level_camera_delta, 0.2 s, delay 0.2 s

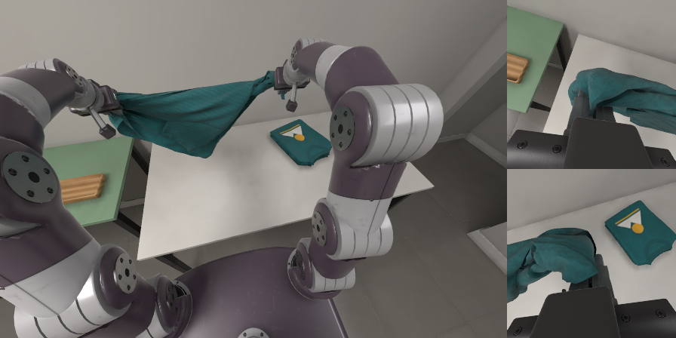R 99 323 599, -10 71 69, 99 0 14, 8. L -419 323 475, -25 71 66, 93 0 36, 11. Base. Camera 1680, 0 79 61, 100 0 0

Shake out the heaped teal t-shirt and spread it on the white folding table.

R501538501500501500496 L500539500500500500495 B500500500
